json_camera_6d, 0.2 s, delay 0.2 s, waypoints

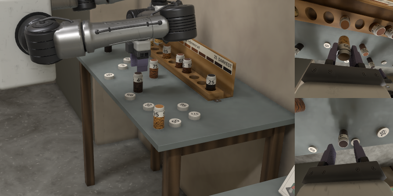R -31 -119 1716, -1 91 41, 39 38 -84, 51. L 49 -292 1965, -1 91 40, 39 38 -84, 34. Base. Camera 1518, 1 -91 -41
{"right": {"position": [-0.031, -0.119, 1.716], "rotation": [0.920, -0.151, 0.362, 0.392, 0.384, -0.836], "gripper": 0.051}, "left": {"position": [0.049, -0.292, 1.965], "rotation": [0.919, -0.148, 0.365, 0.393, 0.377, -0.839], "gripper": 0.034}, "base": [0.000, 0.000, 0.000]}

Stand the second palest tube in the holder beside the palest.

{"right": {"position": [-0.031, -0.118, 1.716], "rotation": [0.919, -0.150, 0.365, 0.395, 0.377, -0.838], "gripper": 0.051}, "left": {"position": [0.038, -0.305, 2.069], "rotation": [0.919, -0.155, 0.362, 0.394, 0.379, -0.838], "gripper": 0.028}, "base": [0.000, 0.000, 0.000]}
